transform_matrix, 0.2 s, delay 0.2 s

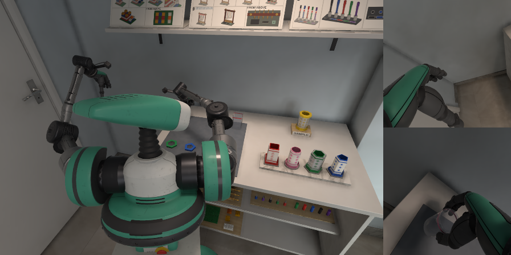R 774 -92 77, 0 0 -100, 95 -32 0, 46, tips 15 15 124, 24 76 125, 6 76 125, -10 40 61, -21 40 55. L 669 328 286, 0 0 -100, -100 0 0, 96, tips 15 12 123, 21 -106 124, 4 -106 125, -13 -107 122, -28 -104 102. Base. Camera -386 -146 784, 81 2 -59, -1 -100 -5
right matrix: 0.321 0.947 -0.001 0.774 0.947 -0.321 -0.001 -0.092 -0.002 -0.001 -1.000 0.077; gripper: 0.046; thumb: 0.015 0.015 0.124; index: 0.024 0.076 0.125; middle: 0.006 0.076 0.125; ring: -0.010 0.040 0.061; little: -0.021 0.040 0.055
left matrix: -0.002 -1.000 -0.003 0.669 -1.000 0.002 0.000 0.328 0.000 0.003 -1.000 0.286; gripper: 0.096; thumb: 0.015 0.012 0.123; index: 0.021 -0.106 0.124; middle: 0.004 -0.106 0.125; ring: -0.013 -0.107 0.122; little: -0.028 -0.104 0.102
base: 0.000 0.000 0.000

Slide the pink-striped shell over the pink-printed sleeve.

right matrix: 0.321 0.947 0.000 0.753 0.947 -0.321 -0.001 -0.116 -0.001 0.000 -1.000 0.095; gripper: 0.031; thumb: 0.016 0.038 0.120; index: 0.023 0.064 0.123; middle: 0.005 0.065 0.122; ring: -0.010 0.041 0.057; little: -0.021 0.040 0.052
